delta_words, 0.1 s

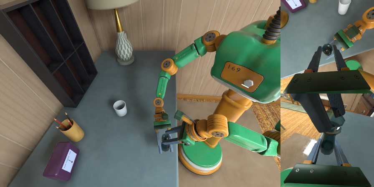R 62 640 219, 8 48 -88, -100 -2 -10, 41. L 63 539 237, -56 80 23, 40 2 92, 38. Camera 1490, -7 73 68, 100 10 0

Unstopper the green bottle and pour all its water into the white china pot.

R right 0 close 10 L up 16 tipaway 0 close 38
